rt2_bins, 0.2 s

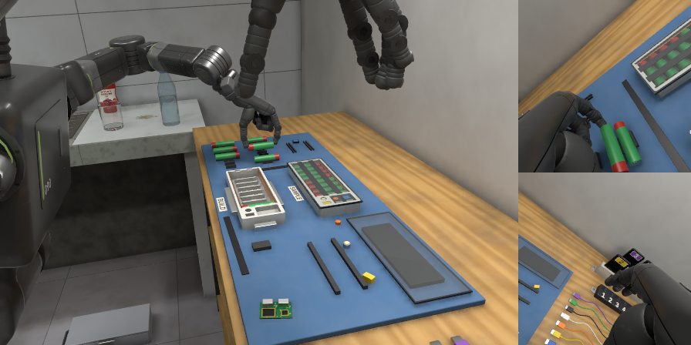R 445 -338 339, 0 0 -100, 100 0 0, 96, tips 15 -12 123, 21 106 124, 4 106 125, -13 107 122, -28 104 102. L 520 271 64, 0 0 -100, -100 0 0, 41, tips 15 -7 125, 15 -82 125, 6 -44 65, -9 -41 58, -21 -40 53. Base. Camera 330 -665 407, 17 90 -41, 98 -21 -5

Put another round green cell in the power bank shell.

0 128 128 128 128 128 128 0 128 128 128 128 128 128 128 128 128 128 128 128 128 128 128 119 92 128 128 128 128 185 128 128 128 128 128 128 128 128 127 128 128 128 128 128 127 128 128 128
